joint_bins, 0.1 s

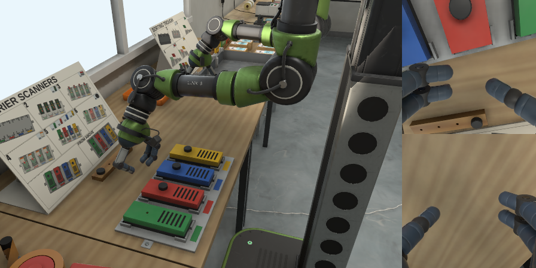R joints 19 -11 98 33 -63 122, 432 -283 106, 0 0 -100, -86 -50 0, 67, tips 0 -43 145, 12 42 147, -12 42 146. L joints -5 -7 91 -39 -76 -98, 427 254 82, -1 -2 -100, 34 94 -2, 33, tips 0 26 130, 12 -24 131, -12 -24 131. Torso joints 816. Base. Camera 39 881 623, 27 -81 -52, -95 -32 0

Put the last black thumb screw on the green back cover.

128 128 128 128 128 128 136 128 128 128 128 128 128 128 128 128 129 138 114 132 146 108 66 128 128 128 128 128 128 128 128 128 128 128 128 128
